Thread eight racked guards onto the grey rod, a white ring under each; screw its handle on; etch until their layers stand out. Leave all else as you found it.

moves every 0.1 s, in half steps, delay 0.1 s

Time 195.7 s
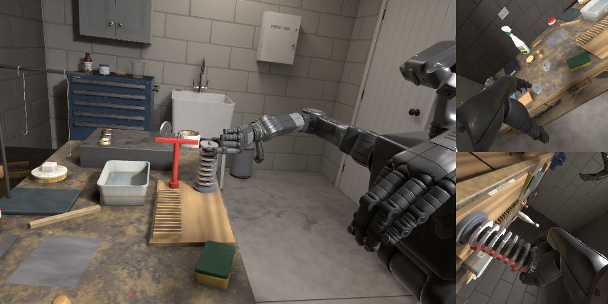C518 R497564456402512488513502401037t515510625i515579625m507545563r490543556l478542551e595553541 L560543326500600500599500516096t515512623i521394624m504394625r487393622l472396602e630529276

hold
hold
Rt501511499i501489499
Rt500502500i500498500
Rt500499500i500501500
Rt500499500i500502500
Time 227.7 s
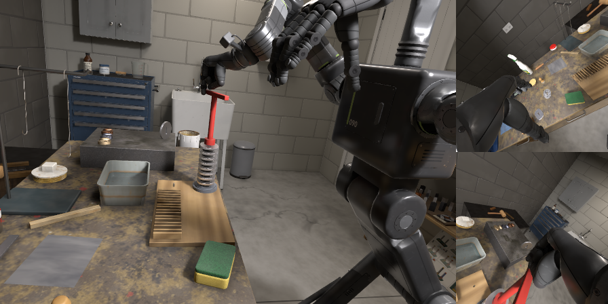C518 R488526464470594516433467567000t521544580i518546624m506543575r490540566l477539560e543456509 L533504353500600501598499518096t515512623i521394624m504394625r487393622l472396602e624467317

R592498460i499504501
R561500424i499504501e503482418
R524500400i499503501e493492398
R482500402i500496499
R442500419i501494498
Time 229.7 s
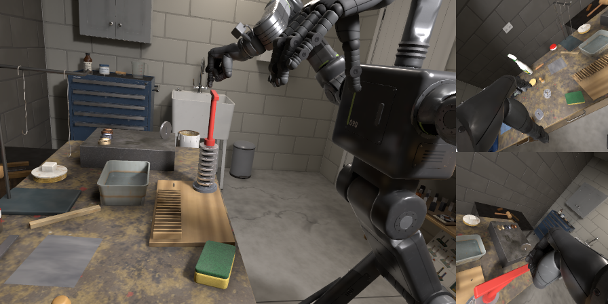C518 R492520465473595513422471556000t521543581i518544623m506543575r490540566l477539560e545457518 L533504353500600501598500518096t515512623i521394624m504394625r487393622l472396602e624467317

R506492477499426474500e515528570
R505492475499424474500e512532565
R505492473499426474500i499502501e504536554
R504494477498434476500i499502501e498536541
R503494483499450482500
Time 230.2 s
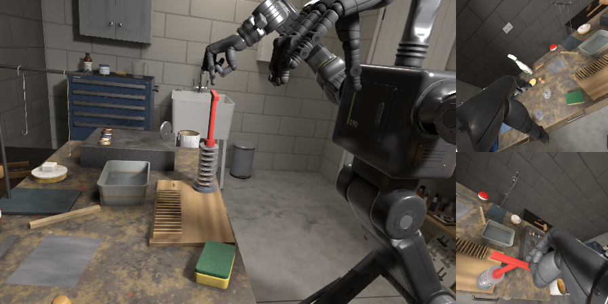C518 R494518459491600502400491501000t521544581i518546624m506543575r490540566l477539560e547464534 L533504353500600500598500518096t515512623i521394624m504394625r487393622l472396602e624467317

R502496489498468488500
hold
hold
hold
hold
hold
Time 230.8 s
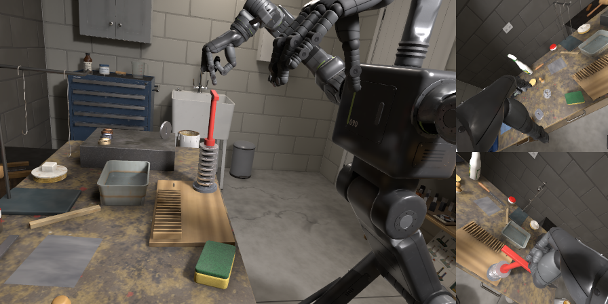C518 R495517456500600500403500476000t521544580i517548624m506543575r490540566l477539560e547468537 L533504353500600500598500518096t515512623i521394624m504394625r487393622l472396602e624467317

hold
R502500500
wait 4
Rt500500508i499509503m500500504r500500501
Rt498492529i499526505m499503520r500498513l501498505
Rt496468542i502545502m498525542r499507537l501499525
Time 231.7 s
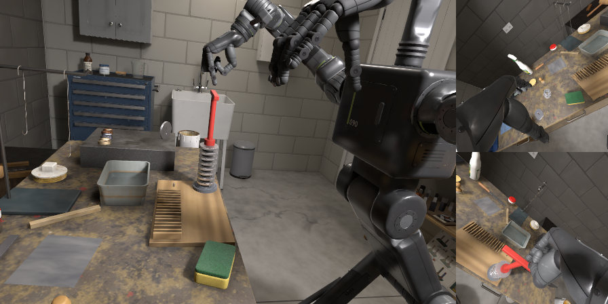C518 R496518456500600500403500476000t521544581i517548625m506543575r490540566l477539560e546468537 L533504353500600500598500518096t515512623i521394624m504394625r487393622l472396602e624467317

Rt495449534i504543499m498548544r498544553l497525546
Rt497455515i504532495m499557528r498561542l493560538
Rt498472500i503519495m500540509r499552518l494561517
Rt499488498m500520501r500524501l498541496
Rr500513497
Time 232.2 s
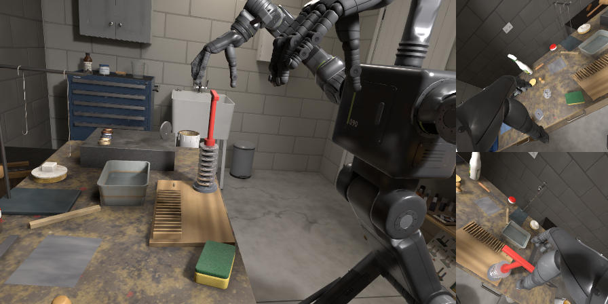C518 R496518456500600500403500476085t516496625i520598627m504594626r488587624l473577610e546468537 L533504353500600500598500518096t515512623i521394624m504394625r487393622l472396602e624467317

Rl500506497
Rr500506499l500503498
hold
hold
Rl500499501
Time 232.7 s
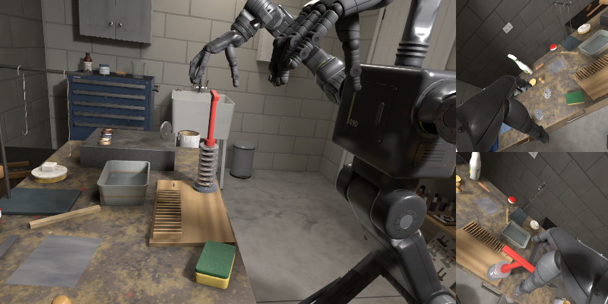C518 R496518456500600500403500476096t515488623i521601626m504606626r488607622l472604602e546468537 L533504353500600500598500518096t515512623i521394624m504394625r487393622l472396602e624467317

hold
Rl500500501
Rt500505501i500502499m500499499r500499500
R500502502t500512502i500496500m500494500r500493500l500497502
R500506502t500517502i500491500m500489500r500488500l500493504
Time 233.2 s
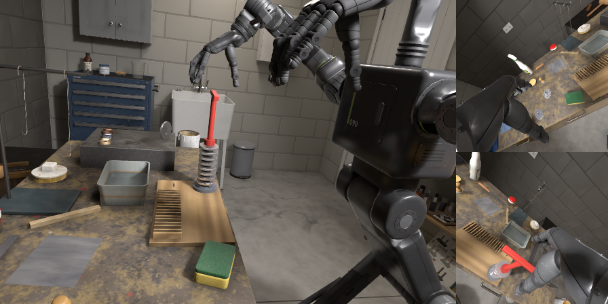C518 R496518456500600500403500476096t515488623i521601626m504606626r488607622l472603603e546468537 L533504353500600500598500518096t515512623i521394624m504394625r487393622l472396602e624467317

R500512502t500514500i500494499m500488500r500488500l500490505
R500518502t500510500m500489500r500488500l501491504
R500526502502502500500t500509500i500495499m500488500r500488500l501491503
R500532502t500512500i500490500m500488500r500488500l501490501
R500532502500504500500t500513500i500489500m500488500r500488500l500488500
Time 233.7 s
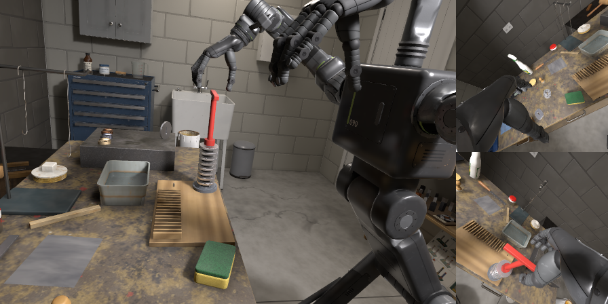C518 R496520456500600500403500476069t515507624i521592626m504591625r488590622l472592608e546469537 L533504353500600500598500518096t515512623i521394624m504394625r487393622l472396602e624467317

R500530502i500490500m500488500r500488500l500489500
R500522502t500502500i500489500m500495500r500495500l500496500
R500514502t500502500i500495500m500495500r500496500l500496500
R500508502t500498500m500499500
Rt500506499i500498499m500497499
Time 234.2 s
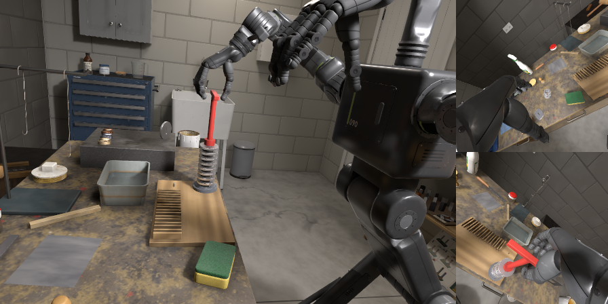C518 R496528456500600500402500478040t515520625i521574626m504575626r488575622l473577609e544471537 L533504353500600500598500518096t515512623i521394624m504394625r487393622l472396602e624467317

Rt500500499i500498500m500499500l500499500
Rt500507499i500495500m500498500
Rt500499500i501500500m500500501
Rt500504500i500498500m500499500r500496500l500496500
Rt500500501i500496500m500497500l500497500
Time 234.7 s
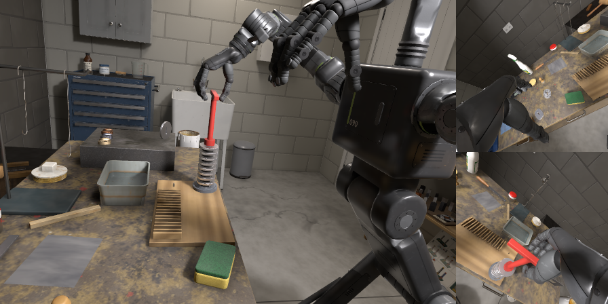C518 R496528456500600500402500478033t515524624i521571626m504572625r488573622l473575609e544471537 L533504353500600500598500518096t515512623i521394624m504394625r487393622l472396602e624467317

Rt500503501m500494500r500495500l500495500
Rt500503501i500495500r500495500l500495500
Rt500505500i500495500m500494500r500495500l500495500
Rt500506500i500495500m500494500r500495500l500495500
Rt500506500i500494500m500494500r500495500l500495500
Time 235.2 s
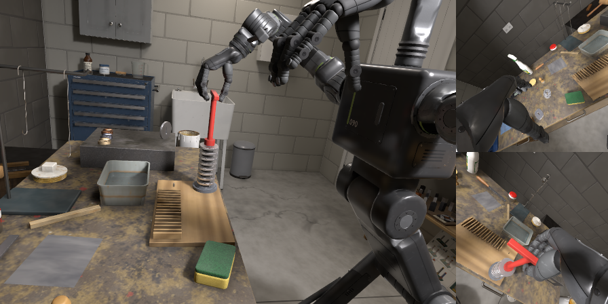C518 R496528456500600500402500478023t515528625i521566626m504566626r488566622l472568609e544471537 L533504353500600500598500518096t515512623i521394624m504394625r487393622l472396602e624467317

Rt500505500i500494500m500494500r500495500l500495500
Rt500501500i500494500m500494500r500495500l500495500
Rt500500499i500494499m500494499r500495500l500495500
Ri500499499m500494499r500495500l500495500
Rm500494499r500495500l500495500
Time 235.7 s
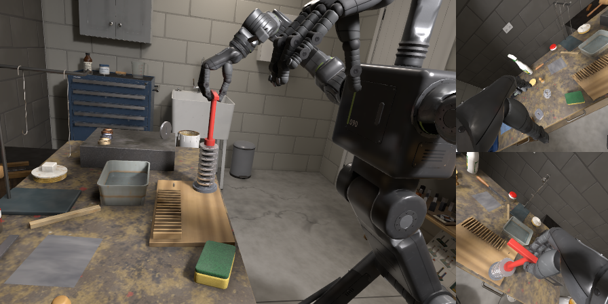C518 R496528456500600500402500478011t515531625i521558626m504557626r488558622l472560609e544471537 L533504353500600500598500518096t515512623i521394624m504394625r487393622l472396602e624467317

Rt501512497i500494498m500498499r500494500l500494500
Rt502525492i499487496m500496498
Rt503528490i499486495m500496497r500496498
Rt502526490i499486495m501494497r501495498
Ri499484494
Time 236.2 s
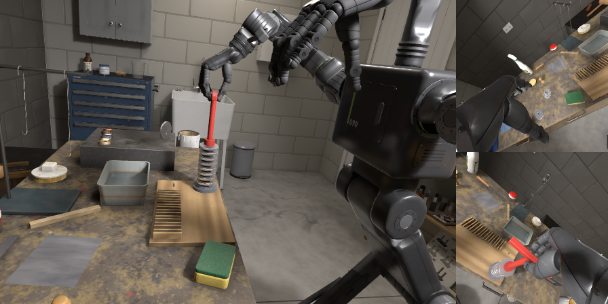C518 R496528456500600500402500478008t515533624i521557625m504554625r487553623l472553609e544471537 L533504353500600500598500518096t515512623i521394624m504394625r487393622l472396602e624467317

Rt502525490
hold
R498502502m500494497
R500506502
R500508502
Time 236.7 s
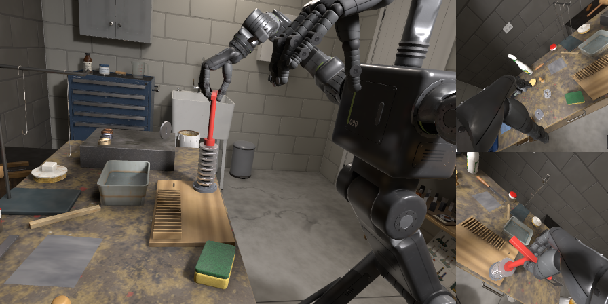C518 R496528456500600500402500478007t516534624i520557626m505554625r488552622l472552609e544471537 L533504353500600500598500518096t515512623i521394624m504394625r487393622l472396602e624467317

R500510502502504498500t501528489i500482493m500494497r500495498
R498510502502516498500t502531486i499480491m500493496
R498510502502530498500t502534484i499479491m501492496r501494497e495480472
R498510502500546500500e492472457
R498510502500560500500i504477490r501497499e490466445
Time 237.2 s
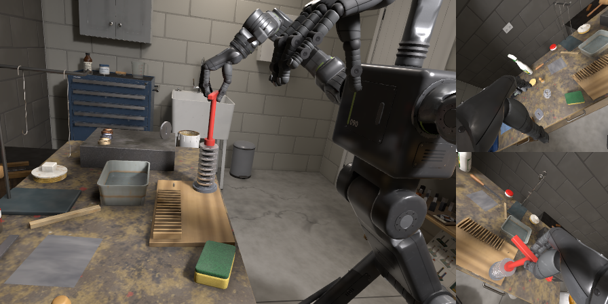C518 R496529456500600500401500487007t516534624i516558625m503553625r488550621l472552609e543470535 L533504353500600500598500518096t515512623i521394624m504394625r487393622l472396602e624467317

R501510504502566500500r500499499
R499510504502568498500
R499510504502568498500
R498510502500568498500t500533484i499478490m500492496
R501510504502568500500
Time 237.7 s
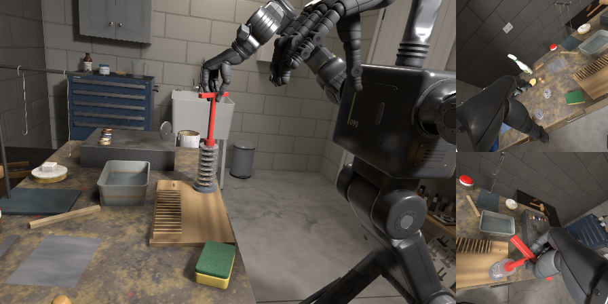C518 R496529457500600500407500538006t516534624i521557626m505554625r488552622l472552609e541463522 L534504353500600500598500518096t515512623i521394624m504394625r487393622l472396602e624467317

R499510504502568500500e488488433
R499508504502568500500i497480491r501494497l501498499e488490435
R499508504500568498500e487496439
R501508504500568500500t503534485i496483492m500493497r501493497
R501508504502566500500i493486493m500495497
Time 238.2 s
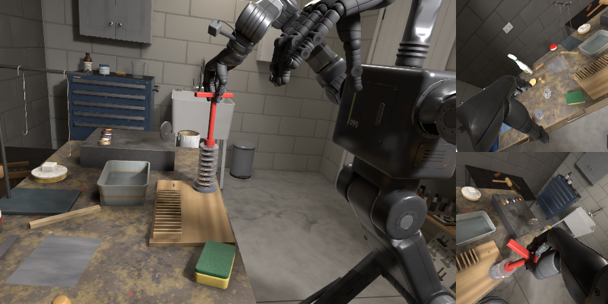C518 R496529457500600500440500580005t514533624i526553625m504553624r487554622l472555610e539460507 L533504353500600500598500518096t515512623i521394624m504394625r487393622l472396602e624467317

R500506502502554502500
R500508502502540500500t505534484i497484492l502495499
R500508502502522500500
Rt508534485m501493497r502491496l504493498
hold
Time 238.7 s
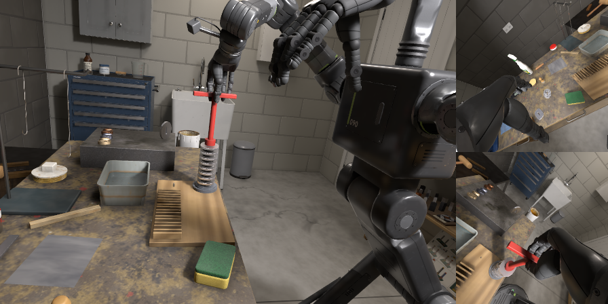C518 R496529457501600500474500596005t512533624i524553624m504554624r487555623l471558611e536461500 L533504353500600501598500518096t515512623i521394624m504394625r487393622l472396602e624467317

hold
R498506502500496502500
R498504502500488502500
R498502502502476502500
R498500502502466502500
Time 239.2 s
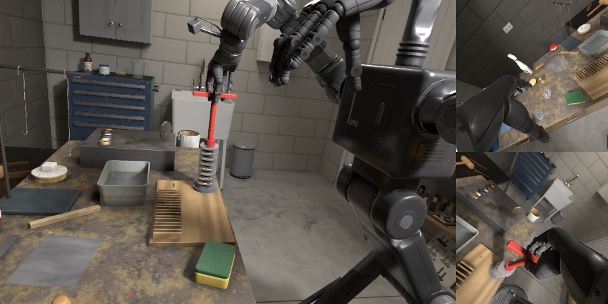C518 R496529457501600499470501595005t514533624i525553624m504553625r488554623l473556610e537461501 L533504353500600501598500518096t515512623i521394624m504394625r487393622l472396602e624467317

R498496502502460502500t506534485i495482492m500495498l501495498
R499494504500460500500i494480491
R499494504502466500500t503525490i497481492m500496498r501494497l500499500
R500492502502476500500m501495497l499501501
R500488502500486502500t501521492i498480492m501497499r500497498
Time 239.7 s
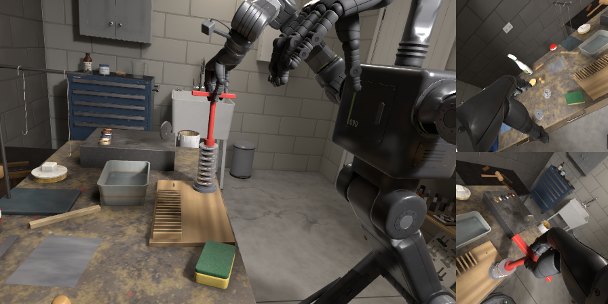C518 R496529457501600500443501582005t517536624i522558626m503553625r488551621l473550608e538460507 L533504353500600501598499518096t515512623i521394624m504394625r487393622l472396602e624467317

R500482502t500525489i497478490m501496498e511490502
R500476502t500528487i497477489r500497498
R502474502t501532485i495476488m500494497r501495497
R502478502m500495498r501494497l501499500
R503478504i497477489
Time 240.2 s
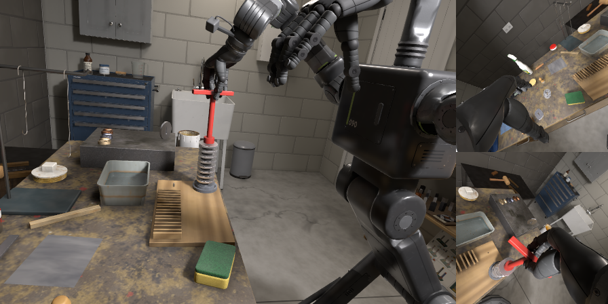C518 R495527457501600500438501579005t517534624i523557626m504553625r487553621l472551609e539459508 L533504353501600501598499518096t515512623i521394624m504394625r487393622l472396602e624467317

R500480502m501495497r501497499
R502482502
R502484502
R503480504
R501476508
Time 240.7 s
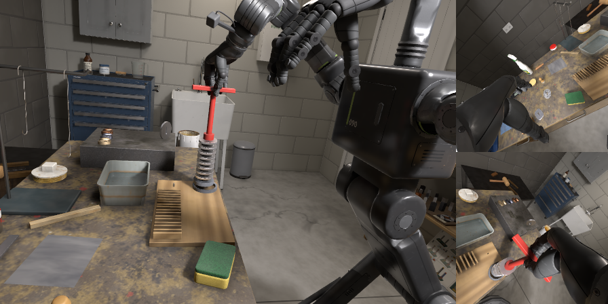C518 R495524457500600500438500579005t517535624i520558626m504553625r488551621l473551609e540458508 L533504353500600500598499518096t515512623i521394624m504394625r487393622l472396602e624467317

R503474514t500531485i500475488l499501500
R502470522
R501468528
R499468541
R498470553502502500500
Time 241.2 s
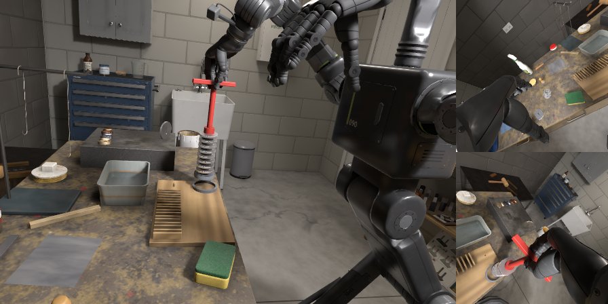C518 R495520460500600500438500579006t517535624i520558626m504553625r488551621l472552609e542457511 L533504353500600501598499518096t515512623i521394624m504394625r487393622l472396602e624467317

R496470568
R496474578e525502558
R495476591t499530486l500499500e531508569
R494478601500502502500e535514577
R494480609e535522581
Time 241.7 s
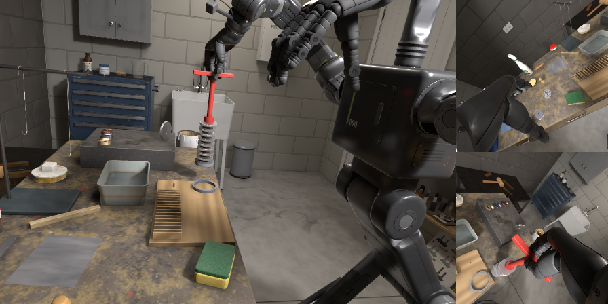C518 R493515476500600500439500579006t517535624i520558626m504553625r488551621l472551609e547458525 L533504353500600501598499518096t515512623i521394624m504394625r487393622l472396602e624467317

R491482614500502500500e537526581
R489486618e539532578
R488488620502502500500
R486486619502502502500e532554573
R484486619
